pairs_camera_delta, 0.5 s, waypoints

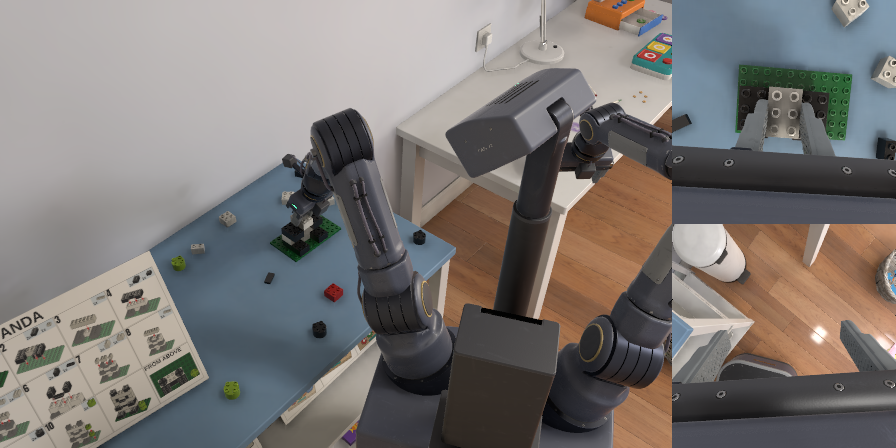R 522 -103 1517, 1 41 91, 100 -4 0, 110. L -83 -18 1649, -27 48 84, 70 -50 51, 30. Base. Camera 1193, -3 -73 -68

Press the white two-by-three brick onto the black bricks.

R: position x=-1 y=-1 z=+1 | L: position x=+0 y=+0 z=+0 rotation rx=-0.3 ry=+0.1 rz=-0.1 grip=+10 | base forward=+0 left=+0 turn_left=+0.0
